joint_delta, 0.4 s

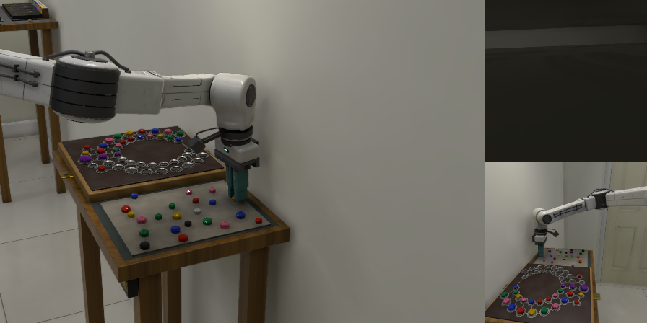R joints 64 87 -103 87 86 -73 29, 875 -283 18, 7 -1 -100, -9 -100 0, 12. Torso joints 495. Base. Camera 108 -1163 600, 61 69 -40, 76 -65 4

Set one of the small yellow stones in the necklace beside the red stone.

R503509509508507490502488 B500500500
